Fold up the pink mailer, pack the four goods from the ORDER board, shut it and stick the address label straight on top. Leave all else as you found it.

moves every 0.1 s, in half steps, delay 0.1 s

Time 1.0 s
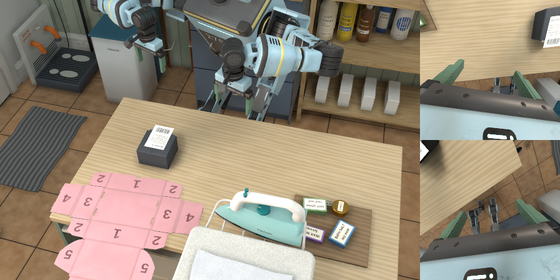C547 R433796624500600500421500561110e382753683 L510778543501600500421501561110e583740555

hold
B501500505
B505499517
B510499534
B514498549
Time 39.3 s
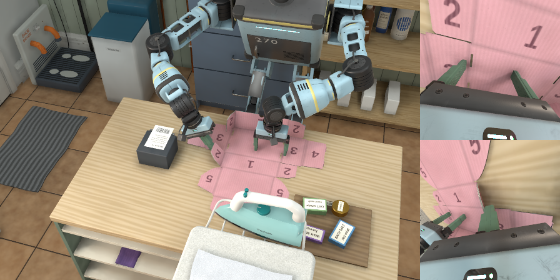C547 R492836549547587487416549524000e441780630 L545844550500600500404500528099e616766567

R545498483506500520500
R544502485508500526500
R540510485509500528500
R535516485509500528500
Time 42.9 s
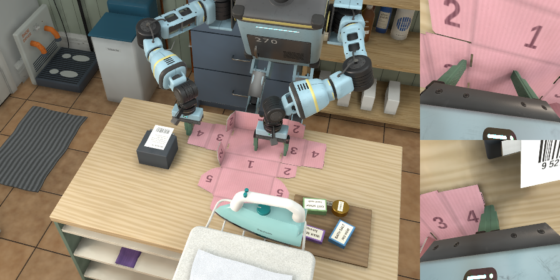C547 R468845577499600500404499528000e431771642 L545844550500600500404500528099e616766567

R499510497
R499512497
R503512497
R509512495
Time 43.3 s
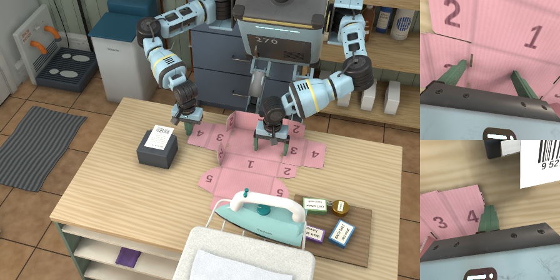C547 R468845577500600500404500528000e431770642 L545844550500600500404500528099e616766567

R511510494
hold
hold
R509502495
R509494495
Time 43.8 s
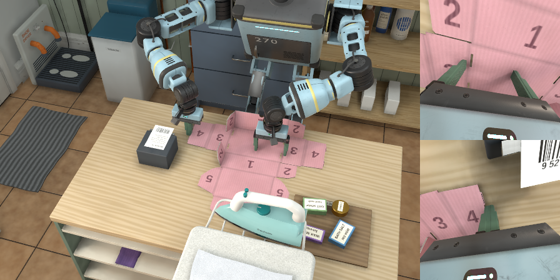C547 R468845577499600500404499528000e431770642 L545844550500600500404500528099e616766567

R509488495497500492500
R511484494496500485500
R514484493492500474500
R516482494489500466500
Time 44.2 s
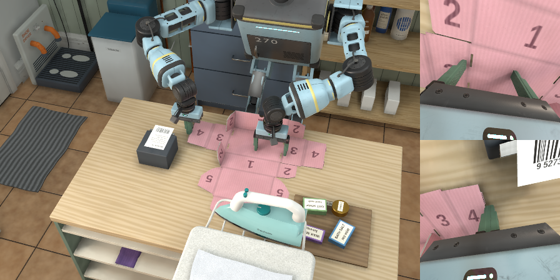C547 R468843577503600499404503528000e430769643 L545844550500600500404500528099e616766567

R519480493489498462500
R522478490489500462500
R527478490490504460500
R531480490492506461500
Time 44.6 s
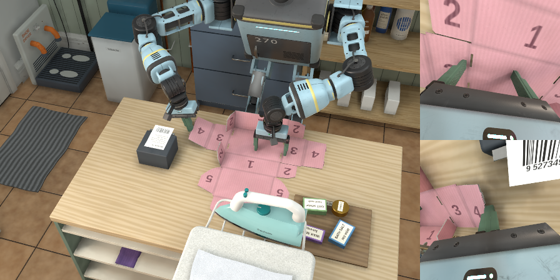C547 R470838576527596492408529527000e426772651 L545844550500600500404500528099e616766567

R531488490497510468500
R527490490501516474500
R527492490502518472500
R529496489502516468500
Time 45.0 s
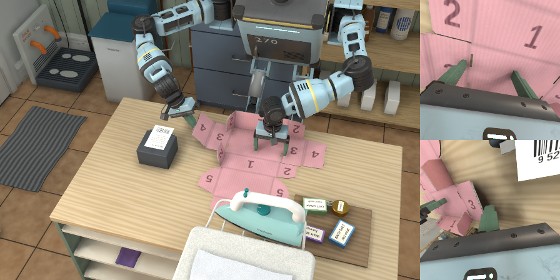C547 R476834575548587486420550533000e425775655 L545844550500600500404500528099e616766567

R531516490503514470500e501518503
R529534489504514478500
R530544487504510486500
R527540488
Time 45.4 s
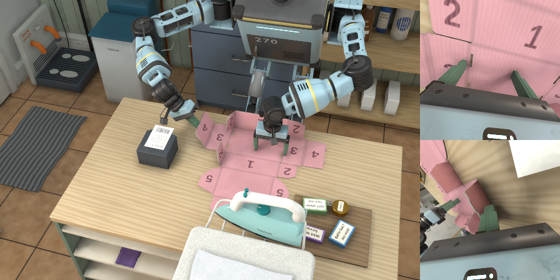C547 R482838573564575482437564543000e425780655 L545844550500600500404500528099e616766567

R522510490
R523478493501500503500
R529458489501496512500
R534454489501490522500
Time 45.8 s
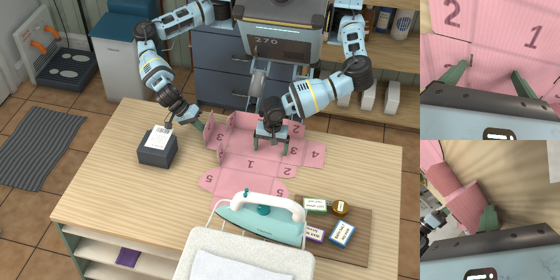C547 R486838572564575481438564545000e426780654 L545844550500600500404500528099e616766567

R540456485500488529500
R544462485502486534500
R548470482503484537500e535450433
R550480483503484537500e543452430
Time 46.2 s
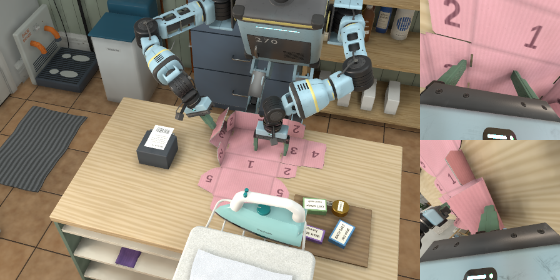C547 R494828569549586486423550539000e429772645 L545844550500600500404500528099e616766567

R553488480502482534500e554458426
R555490481504480530500
R533474486502488521500
R506454496500496509500
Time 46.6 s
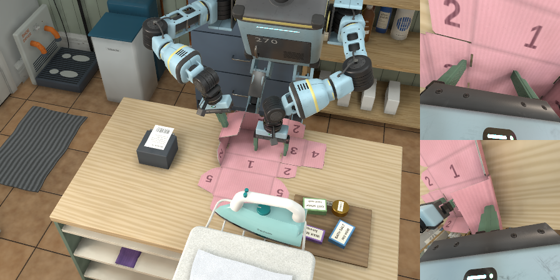C547 R505824566528596492409529528000e440763630 L545844550500600500404500528099e616766567

R492442498
R492440498502500501500
R494440499
R494444499
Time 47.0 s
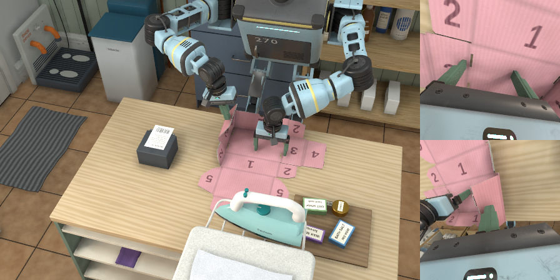C547 R506812566524597493407525527000e442757629 L545844550500600500404500528099e616766567

R494468499
hold
hold
hold
